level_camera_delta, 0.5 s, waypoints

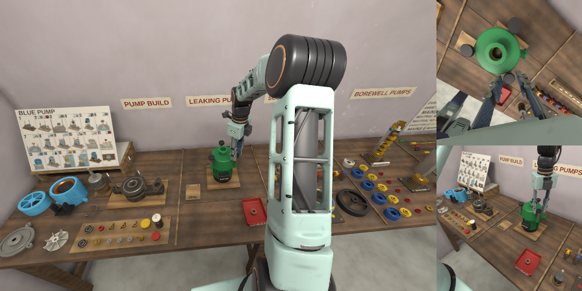R 83 565 583, 0 100 0, 56 0 83, 38. Base. Camera 778, 0 66 75, 100 0 0

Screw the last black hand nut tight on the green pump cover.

R500500501500369500500 B500500500
